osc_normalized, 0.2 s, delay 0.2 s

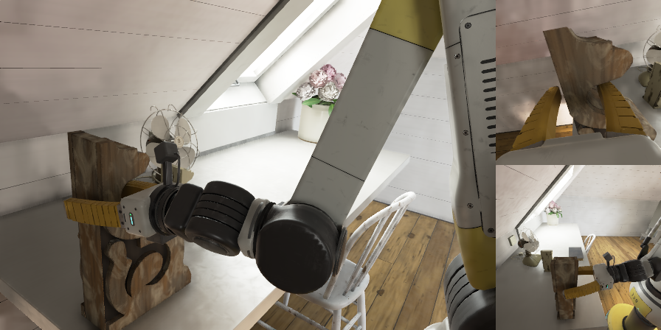R 595 25 246, 98 -6 -20, -5 -100 3, 72. Camera 125 373 502, 46 -83 -32, -86 -51 8

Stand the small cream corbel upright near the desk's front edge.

[-0.062, 0.002, -0.001, 0.010, 0.029, 0.000, -0.35]
